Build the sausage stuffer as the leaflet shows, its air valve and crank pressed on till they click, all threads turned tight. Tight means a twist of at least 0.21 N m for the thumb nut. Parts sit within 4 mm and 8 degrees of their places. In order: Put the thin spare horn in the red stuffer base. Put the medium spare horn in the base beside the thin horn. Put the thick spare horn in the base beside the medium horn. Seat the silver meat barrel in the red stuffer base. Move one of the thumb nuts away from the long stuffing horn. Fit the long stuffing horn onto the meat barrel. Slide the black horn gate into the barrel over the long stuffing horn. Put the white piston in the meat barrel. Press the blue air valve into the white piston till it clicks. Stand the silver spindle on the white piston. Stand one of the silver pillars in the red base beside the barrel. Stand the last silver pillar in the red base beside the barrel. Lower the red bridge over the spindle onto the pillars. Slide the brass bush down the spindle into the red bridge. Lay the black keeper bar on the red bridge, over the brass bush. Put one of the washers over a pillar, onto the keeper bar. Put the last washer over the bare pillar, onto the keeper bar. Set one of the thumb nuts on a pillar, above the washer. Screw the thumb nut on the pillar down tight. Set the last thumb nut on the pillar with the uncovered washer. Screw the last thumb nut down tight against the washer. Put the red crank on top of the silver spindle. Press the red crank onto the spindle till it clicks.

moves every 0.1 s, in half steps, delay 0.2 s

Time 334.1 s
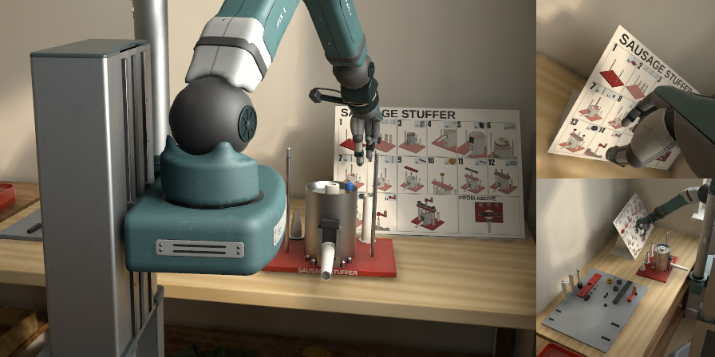C515 R551591647502600507547493588029t515517626i515579627m506544587e509486555

Ri506511497m502537508
Ri503504499m502520500
hold
hold
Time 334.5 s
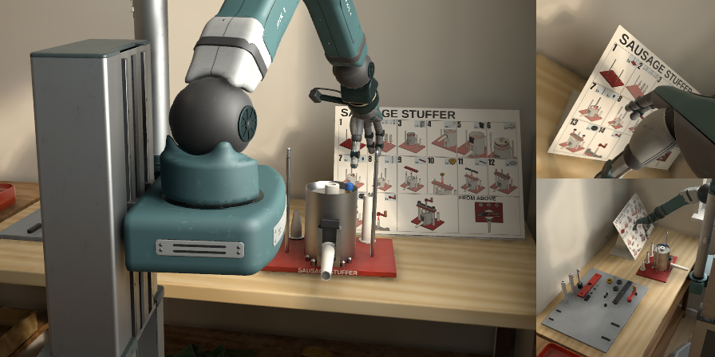C515 R551591647502600507547493588096t516489623i523605625m505601625e509486555

hold
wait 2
B493500500
B480500500
B465500500
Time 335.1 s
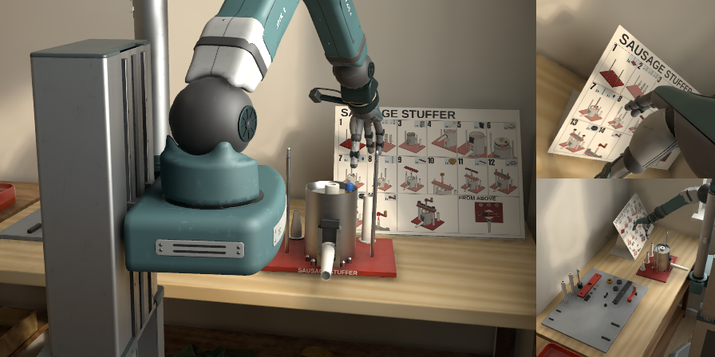C515 R551591647502600507547493588096t516488623i524606624m506606626e509486555

B453500500
B444500500
B437500500
B435500500
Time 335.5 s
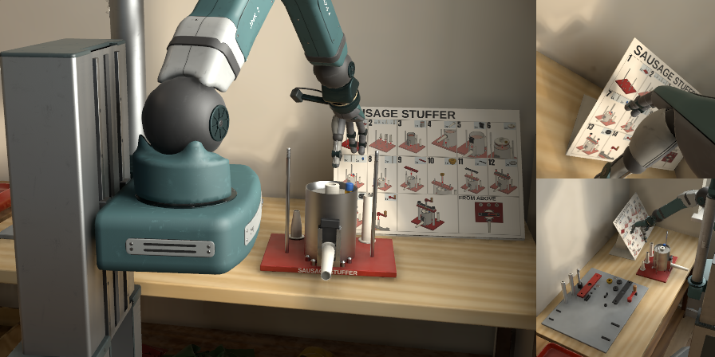C515 R539591648502600507547493588096t516488623i524606624m506606626e497486556

B436500500
R502500501 B440500500
B449500500
B460500500
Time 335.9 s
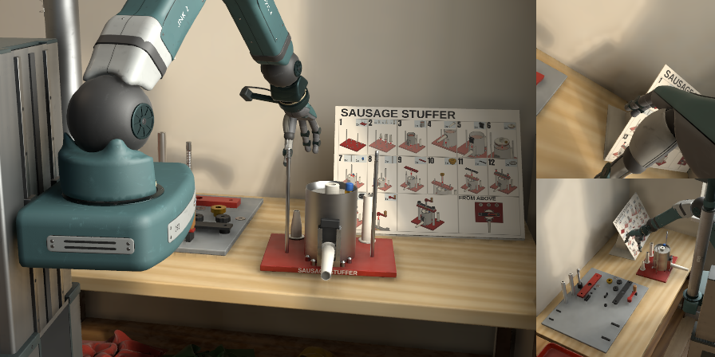C515 R517591650502600507547493588096t516488623i524606624m506606626e471486557

B474500500
B488500501
B498500510
B501500527
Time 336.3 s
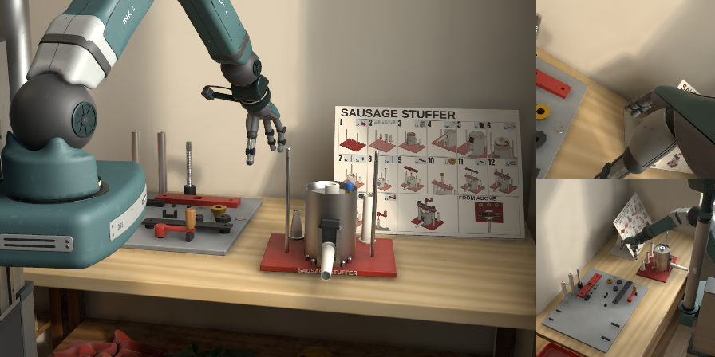C515 R496591651502600507547493588096t516488623i524606624m506606626e454486559

R497500501 B501500546
R493498502 B500500559
R496498501500500500500 B500500564
B500500562
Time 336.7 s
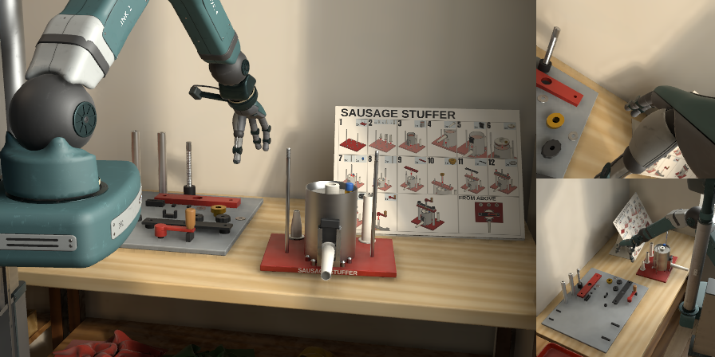C515 R486591657501600507541493591096t516488623i524606624m506606626e450486561

B500500553
B500500538
B500500518
R503500499
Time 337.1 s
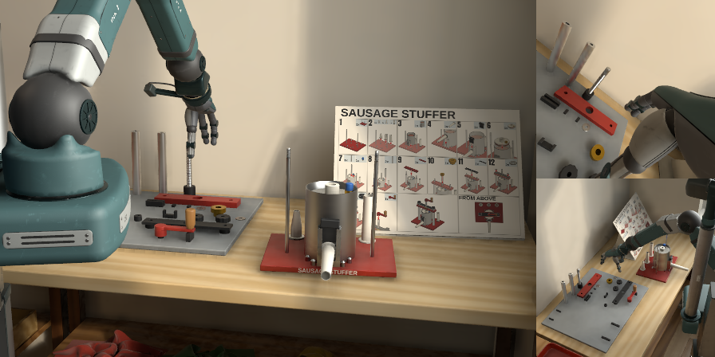C515 R461591666500600507526493596096t516488623i524606624m506606626e440486567

R504500499
hold
hold
hold
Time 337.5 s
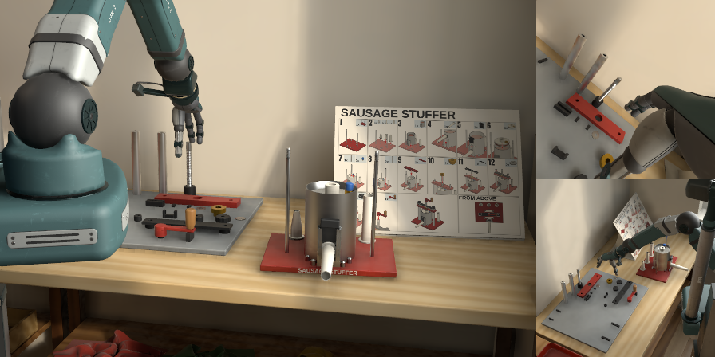C515 R454591669500600507522493597096t516488623i524606624m506606626e438486568

R500494521501504504500t499516502i500489501m500489500
R498488546501510509500t499517502i500488501m500488500
R496484572502514513500t500515501i500487501m500489500
R496482587504516516500t500510500i500489500m500489500
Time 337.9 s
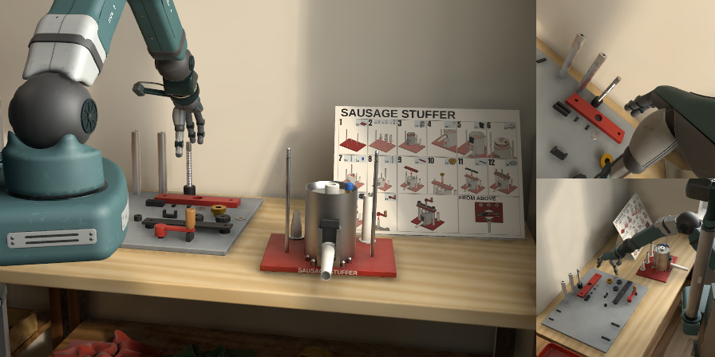C515 R454590670499600507523493597096t515491624i524603625m506604626e438486569

R496478595505518518500t500510500i500489500m500489500
R495478597505520518500t500512500i500490500m500488500
R493478596505518518500t500511500i500489500m501488500
R491480596505518518500t500509500i500489500m501488500
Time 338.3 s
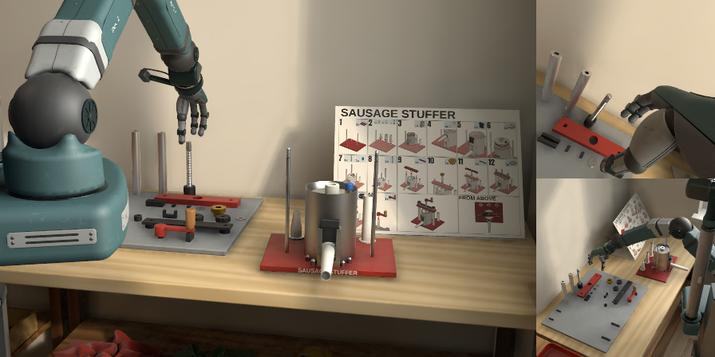C515 R453587687489599509534495594064t515508625i524586626m506588626e438495576

R489494589507520519500t500499499i500499499m500498499
R491512575507522519500t501509498i500495499m500494498
R497532545505518516500t500503500i500496500m500495500
R498540518503512509500i500496500m500496500
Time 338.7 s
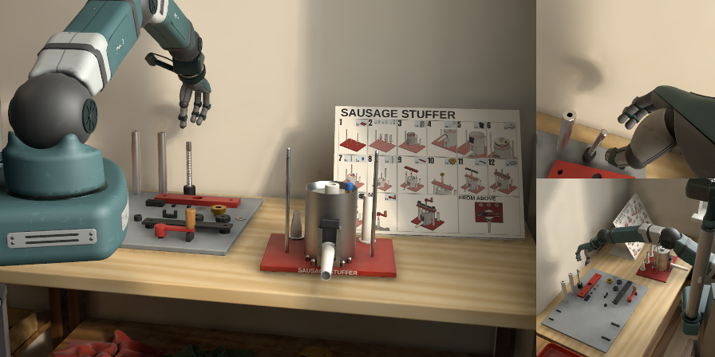C515 R451583706478596514547498588041t515519625i524575626m507575626e439513587

R499526502i500499500m500500501
R501510498502502501500t501512498i499494499m500495499
Rt500501500i500500501m499500500
Ri500500501m500499500
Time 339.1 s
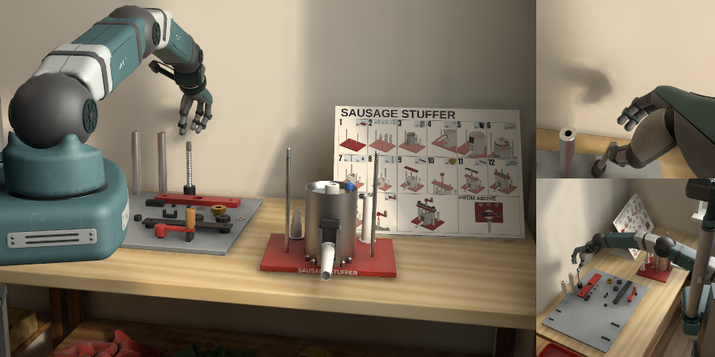C515 R450590712472594518555501584035t515522625i524572625m507572625e439524591

R500502500
R498522499
R496546499500500500500i500500499
R498554499
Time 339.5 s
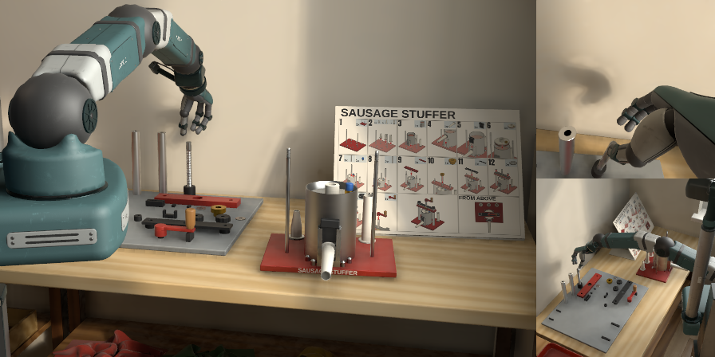C515 R450590712471594519555500584032t515524624i523571626m506571625e439524591

R500544500
R501524498
hold
hold
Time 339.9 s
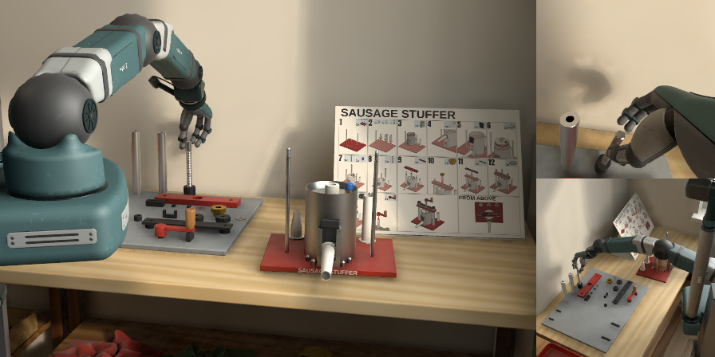C515 R450599712471594519555500584032t515523625i523571625m507571625e439528592

R500498500
Rt500505500i500496500m500495500
hold
Rt500505500m500495500
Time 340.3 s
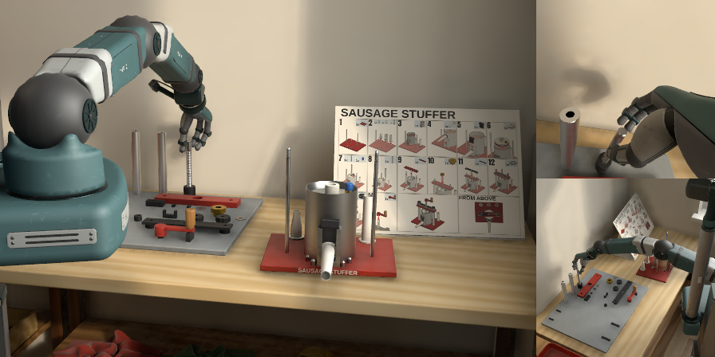C515 R450600712471594519555500584032t515523625i524571625m507571625e439528592

Rt500505500i500496500m500495500
Rt500504500i500496500m500495500
Rt500504500i500496500m500495500
Rt500505500i500496500m500495500
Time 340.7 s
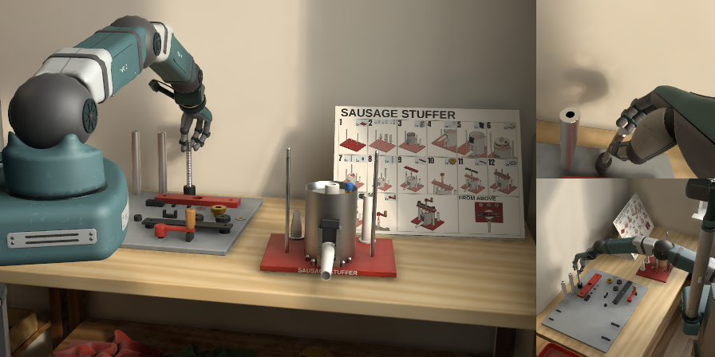C515 R450600712471594519555500584020t515530625i524566625m507564625e439529592

Rt500505500i500496500m500495500
Rt500505500i500496500m500495500
Rt499500500i500496500m500499500
Ri500496500
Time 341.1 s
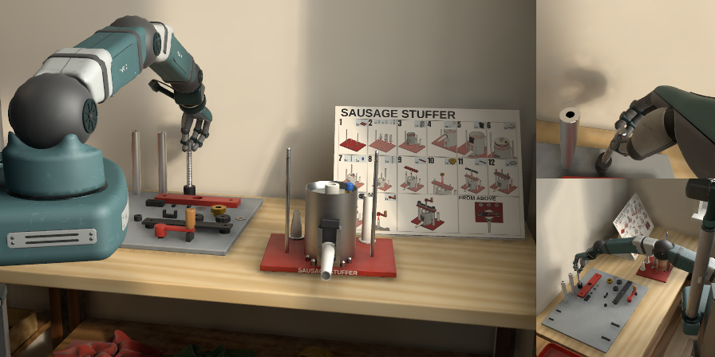C515 R450600712471594519555500584010t516534625i524561625m507558626e439529592

Rt500500499i500495500
Rt500503499i501500500m500499499
Rt501508498i500500499m500497499
Rt501512497i499498498m500495498
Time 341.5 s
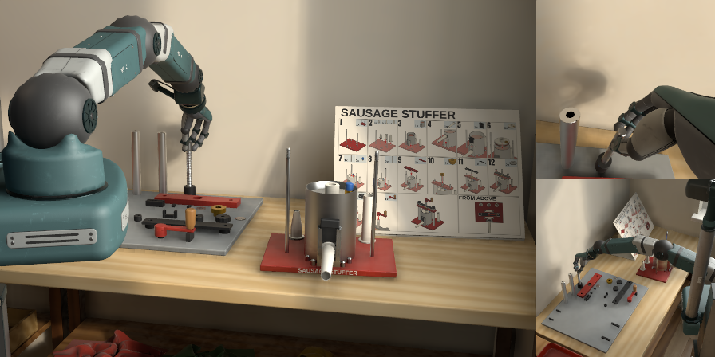C515 R450600712471594519555500584009t515533625i524557626m507558625e439529592

Ri499496498
Rt500508498i499496499
Rt500507498m499495498
hold
hold
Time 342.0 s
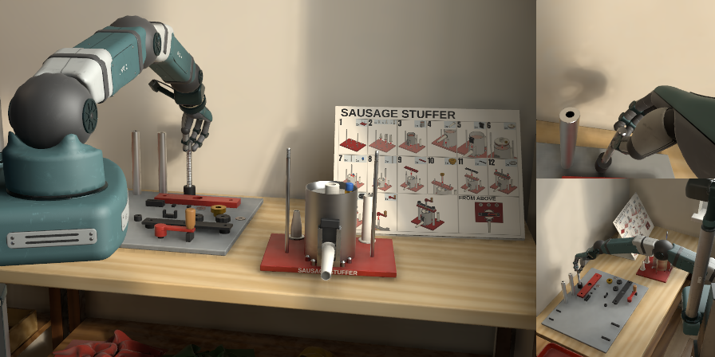C515 R450600712471594519555500584007t515536624i524558625m507558625e439529592

hold
hold
R498498499
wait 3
R501476498
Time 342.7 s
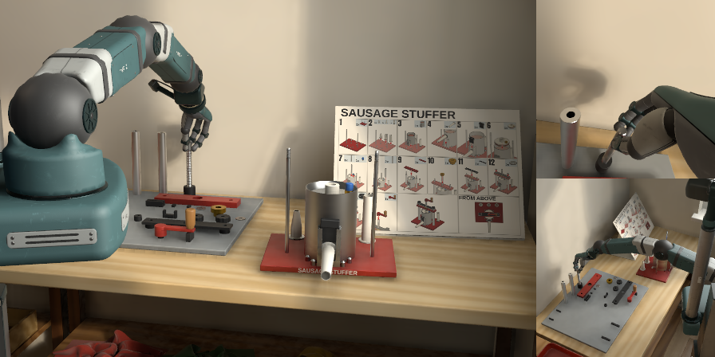C515 R450600712471594519555500584007t515536624i524558625m506558625e439528592

R501452498
R501432498
R508428494
R534430479500506500500t501509498m500495498
R562436463500510500500t501510497i499495499m500495498
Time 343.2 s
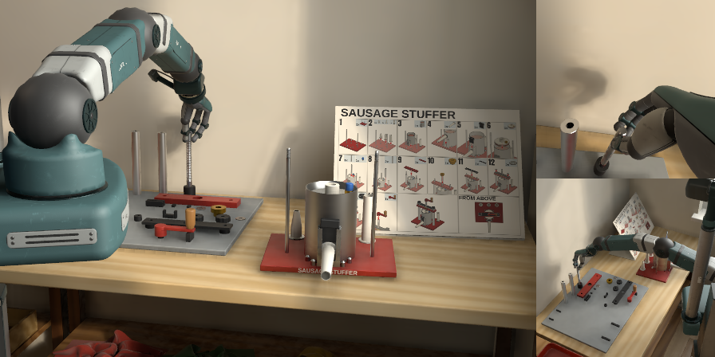C515 R450593712471594519555500584007t515536624i524558625m506558625e439524591

R584448446500514500500t501511497
R590464438500514500500i499495498m500494497
R592474432498516499500t501510497
R593474430498516499500
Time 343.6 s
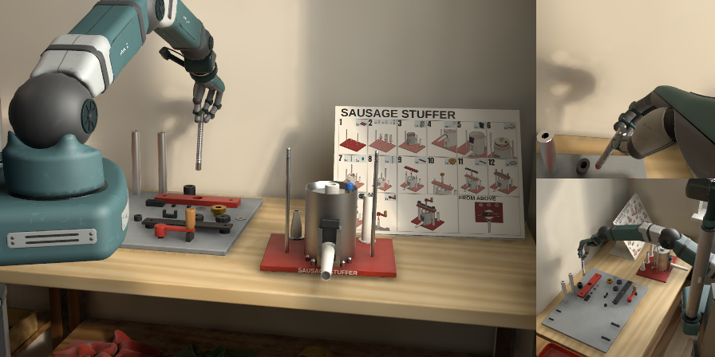C515 R458581707472594520559500581006t515536625i524558625m506557625e442511585

R591472428498516499500
R588472425500516500500
R585472422500516500500
R584472419498516499500
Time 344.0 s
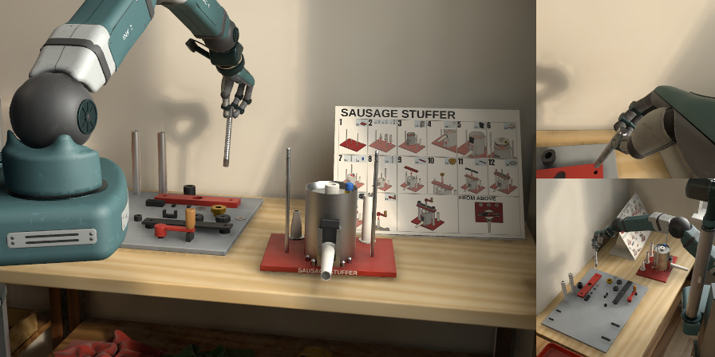C515 R477576693475594523567500574006t515536625i524558625m507557625e448498576

R580472416498516499500
R577472415498516499500
R573470412500516500500
R570472409498518499500
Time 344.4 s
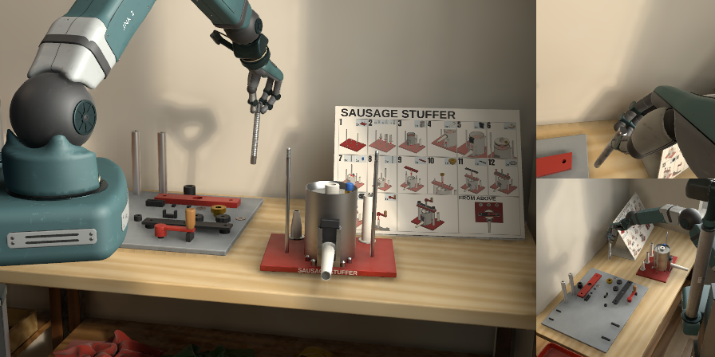C515 R495569675478594526576500565006t515536625i524558625m507557625e452488566

R569472406498518499500
R565472405497518501500
R561470404500518500500
R556468400500518500500
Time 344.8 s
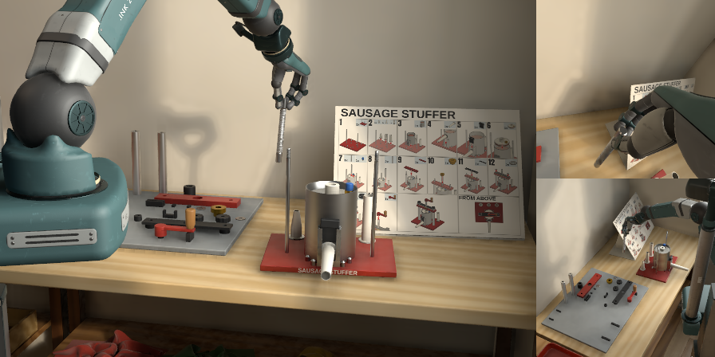C515 R509564657481594529583500555006t515536625i524558625m507557625e454480555

R553468397498518499500
R549470396498518499500
R545470395498518499500
R541472393498518499500
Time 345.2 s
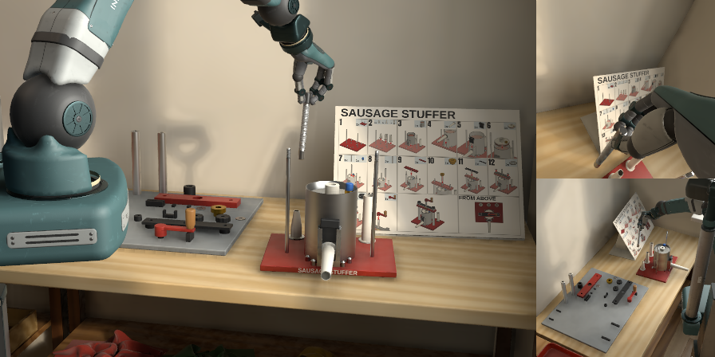C515 R519559640485594531589500545006t515536625i524558625m507557625e453473543

R538482392497518501500
R531500401499518502500
R521526433500512500500
R509544469
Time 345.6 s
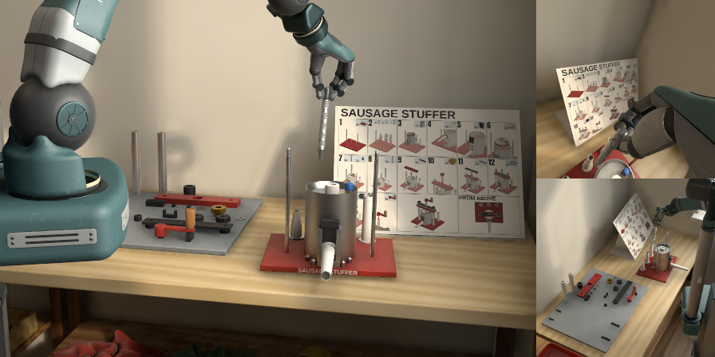C515 R528553619489594533594500534006t515536625i524558625m507557625e450468532

R504534493
R503514499
hold
hold
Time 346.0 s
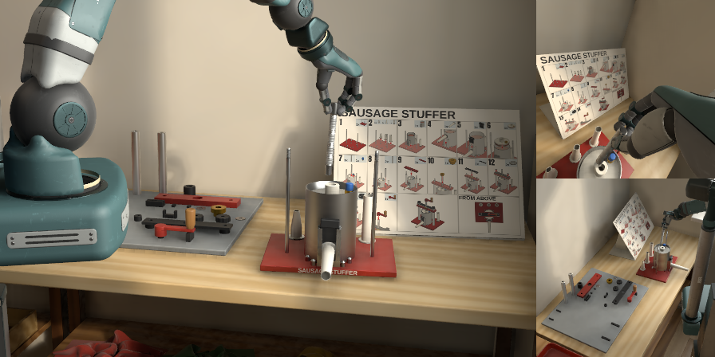C515 R531559608491594533596500527006t515536625i524558625m507557625e450467530

R501502498496498499500
R501504498495494496500
R501504498494492494500
R501502498494490494500
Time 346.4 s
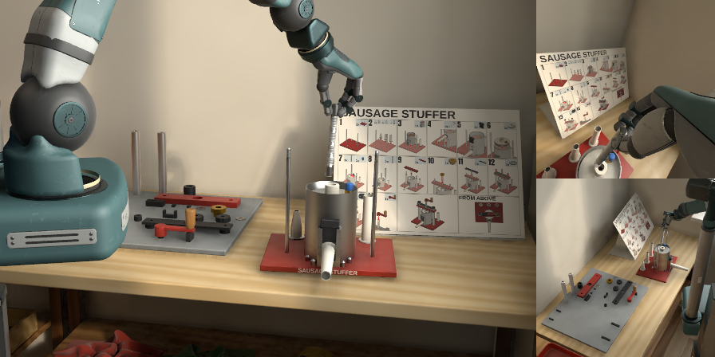C515 R531560607491594533596500527006t515536625i524558625m507557625e450468530

R500502500494492494500
R500502500495492496500
hold
hold
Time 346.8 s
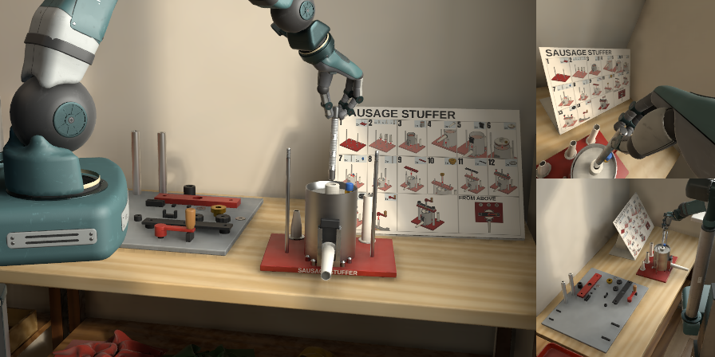C515 R532560607493596528594497534006t515536625i524558625m507557625e451468530

R500508500
R503514499
R503518499
R500514500
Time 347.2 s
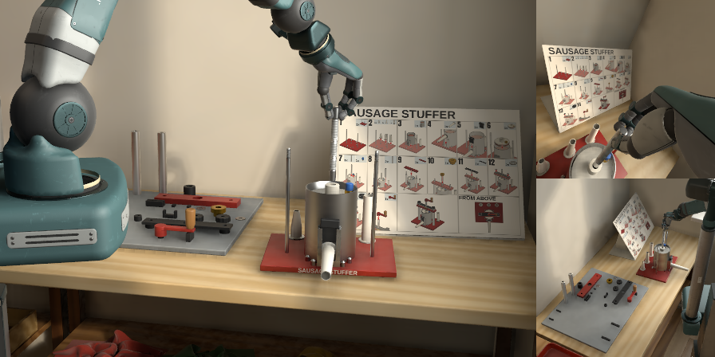C515 R532561607493596526593497535006t515536625i524558625m507557625e451468530

R498508499
hold
hold
R501506498
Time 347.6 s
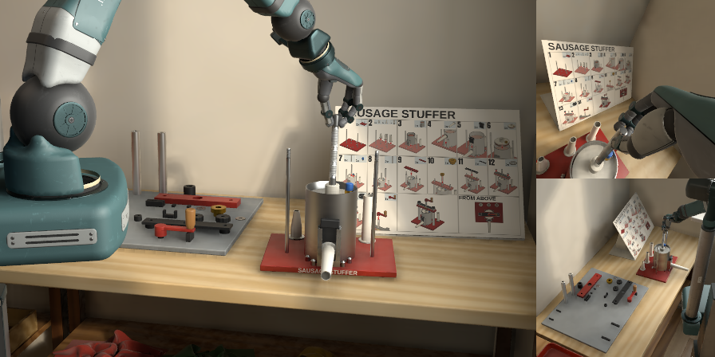C515 R532564607493596526593497535006t515536625i524558625m507557625e452469531

R500514500
R500518500
R500516500
R501510498
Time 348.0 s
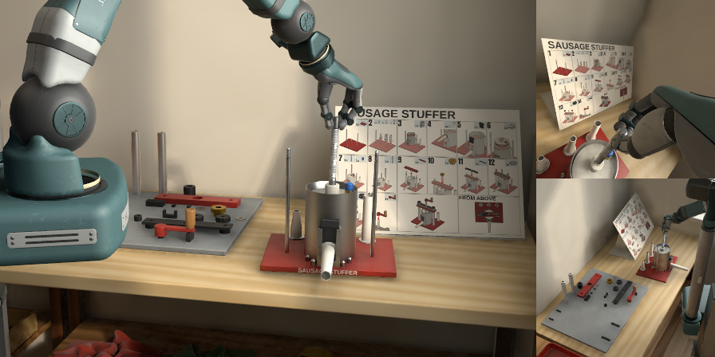C515 R532566607493596526594497535006t515536625i524558625m507557625e453469532

hold
hold
hold
Rt501505498i499498499m500497498
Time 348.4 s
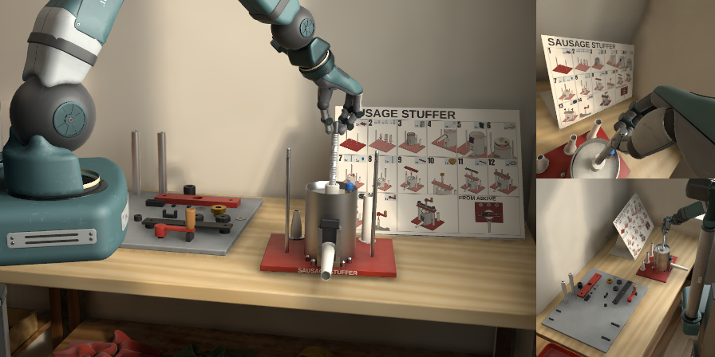C515 R532568607493596527594497535007t516536625i524558625m507557625e454469533

Rt499500500i500500501m500500501
Rt500498500i500502500m500502500
R500502500t500496500i500504500m500504500
Rt500490499i500510499m500510499
Rm500509500
Rt500494500i500505500
hold
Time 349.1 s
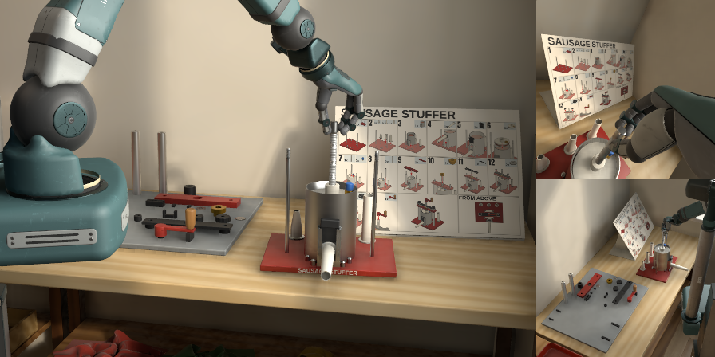C515 R532568607493596526594497535020t515529624i524565625m507564625e454470533

Rm499500500
Rt500501500
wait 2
R500478500
R499454504t500494500i500506500m500506500
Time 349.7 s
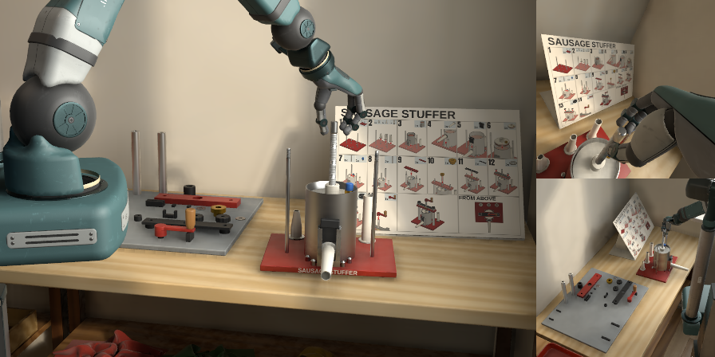C515 R532568607493596526594497535026t515526624i524568625m506568625e454470533

R494438519502498501500t500493500i500507500m500507500
R487440542504496501500
R476468572506492502500
R465496594506488502500
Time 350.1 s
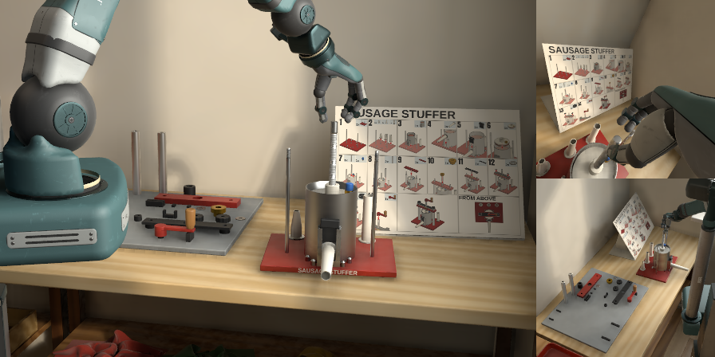C515 R531561608493596527593497536035t515522624i524572625m506572625e451468531

R457514604506486502500
R453516605506486502500
R447516603506488502500
R441516601505488504500
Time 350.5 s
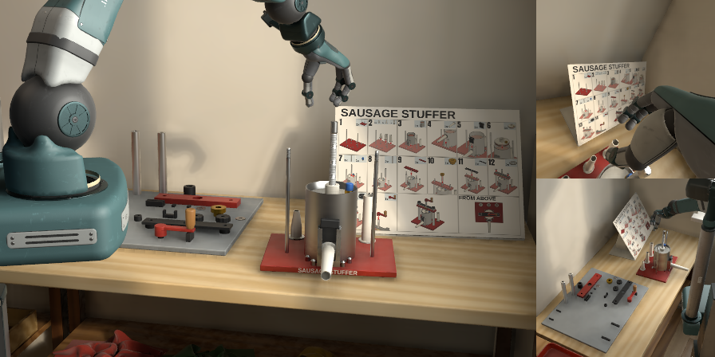C515 R526557623490595529591497541040t515519624i524574625m506574625e452470537

R438516598505488504500
R434516597506488502500
R432516592506488502500
R429516589506488502500
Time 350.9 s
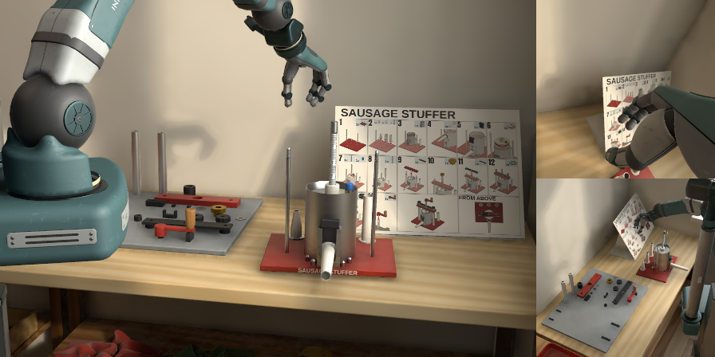C515 R516560643485594531587498549040t515519624i524575625m506574625e453475547

R425514588505488504500
R423514585505488504500
R420514582505488504500
R417516579505488504500
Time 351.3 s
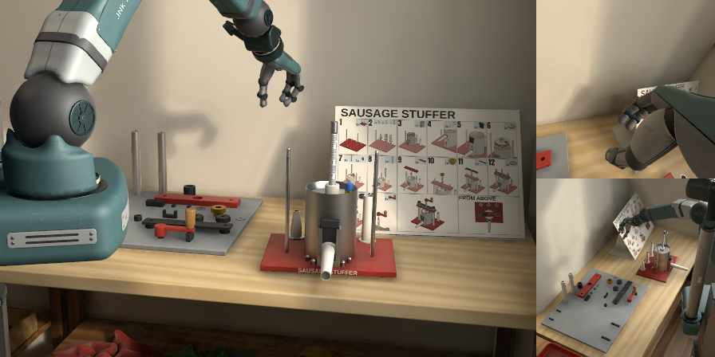C515 R501564664480592533581497558040t515519624i524575625m506574625e452481557

R414514576505488504500
R412514573505488504500
R409514570503488503500
R408514568503488503500
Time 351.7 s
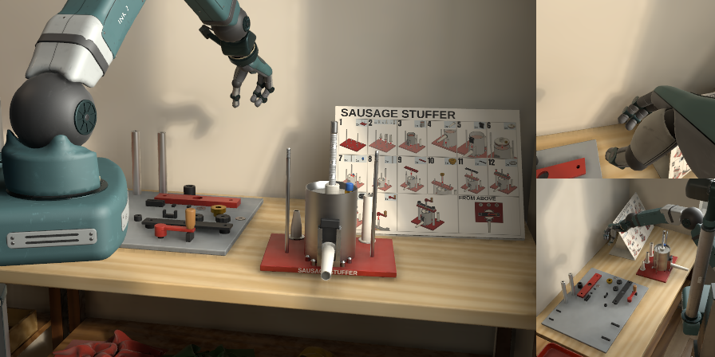C515 R484567681475591533576498565040t515519624i524575625m506574625e448487566

R405512565505488504500
R404512560505490506500
R401512557505490506500
R399514555503488503500
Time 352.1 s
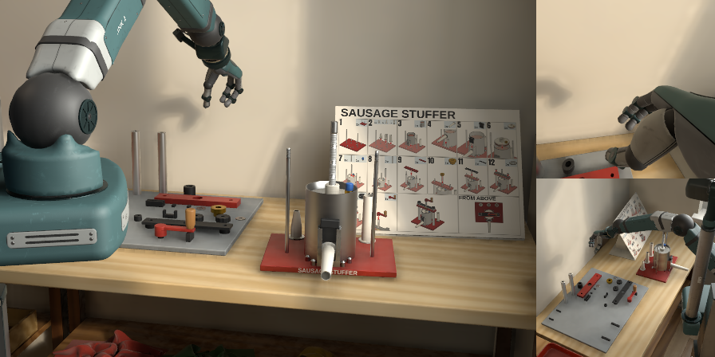C515 R468569693470590532571498570040t515519624i524575625m506574625e443494575

R398514552503488503500
R397512550503490505500
R396512545503490505500
R395514543503490505500
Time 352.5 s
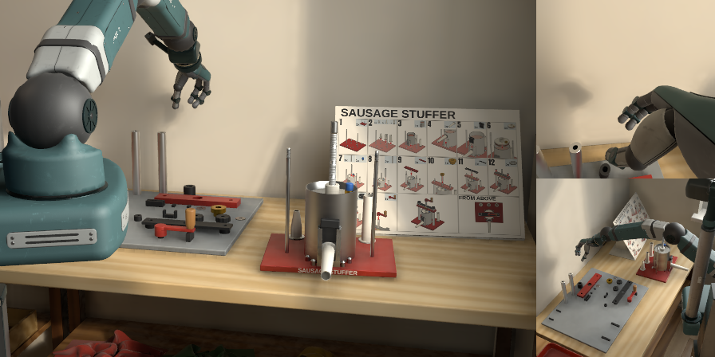C515 R448572705465588531565499576040t515519624i524575625m506574625e436503582

R396524537505490506500
R406536532505492506500
R437546520
R468548509501498503500
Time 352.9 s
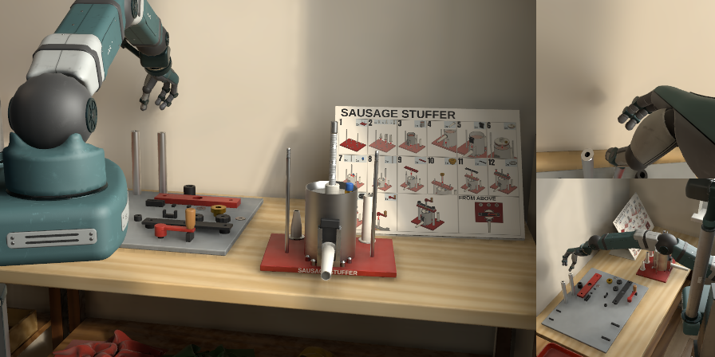C515 R425576715459586530559500581040t515519624i524575625m506574625e429514588

R489532501
R496514499
hold
hold
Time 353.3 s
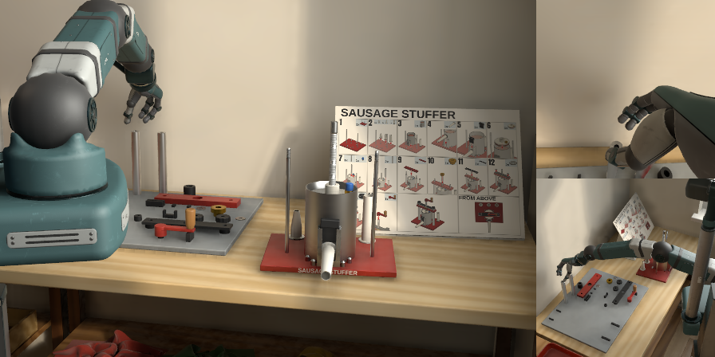C515 R416585718457585530557500582040t515519624i524575625m506574625e426521591

R500522500
R498542499
R498550499
R498540499
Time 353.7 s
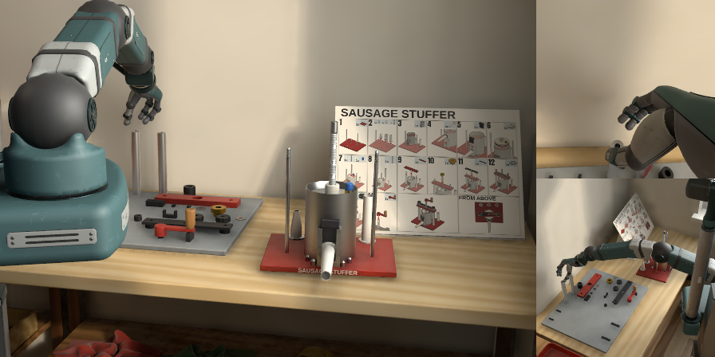C515 R416585718457585530557500582040t515519624i524575625m506574625e425522591

R501522498
hold
hold
hold
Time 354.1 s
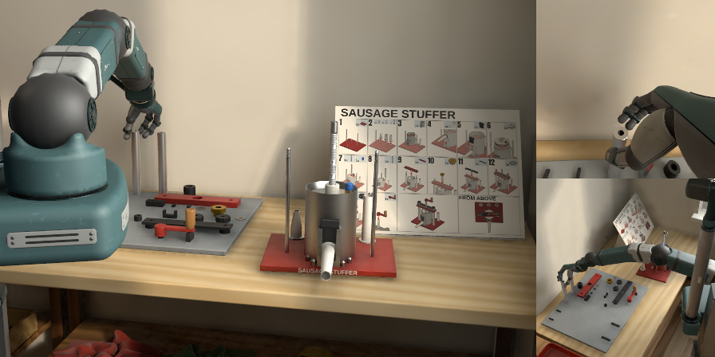C515 R415594718456585530557500582040t515519624i524575625m506574625e425526592

Rt500506500i500496500m500495500
hold
Ri500496500
Rt500504500i500496500m500495500
Rt500504500i500496500m500495500
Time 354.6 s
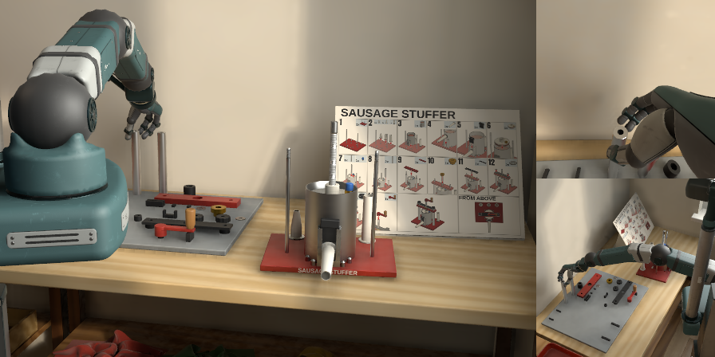C515 R416594718456585530557500582031t515524624i524571625m506570625e425526592

Rt500504500i500496500m500495500
Rt500504500i500496500m500495500
Rt500504500i500496500m500495500
Rt500504500i500496500m500495500
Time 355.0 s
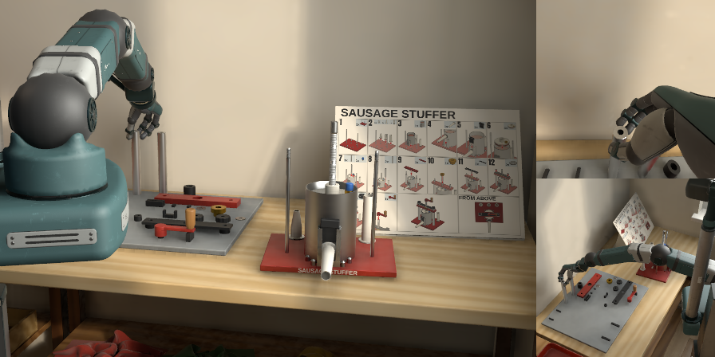C515 R416594718456585530557500582022t515528624i524567625m506565625e425526592

Rt500499500i500496500m500498500
Ri500496500m500501500
Rt500502499i500501500m500499499
Rt500510498i499499500m500496499
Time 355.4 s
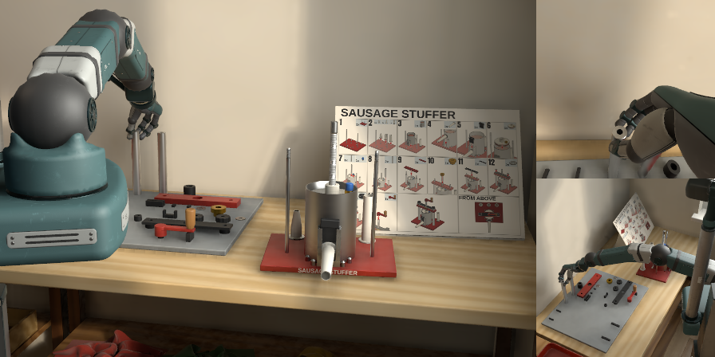C515 R416594718456585530557500582017t515529625i524562625m506561626e425526592

Rt501514497i499497499m500493498
Rt501509498m500495499
Rt501509497i499495498m500494497
Rt501510497
hold
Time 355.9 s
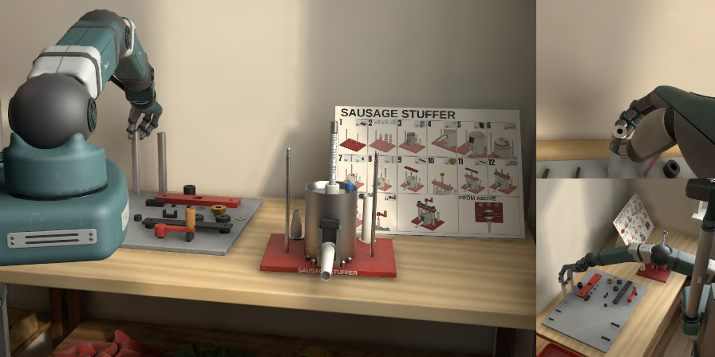C515 R416594718456585530557500582014t515532624i524563626m506561626e425526592

Rt501511497
R498494499t501512497i500495499
R500488500m500494498
R500476500
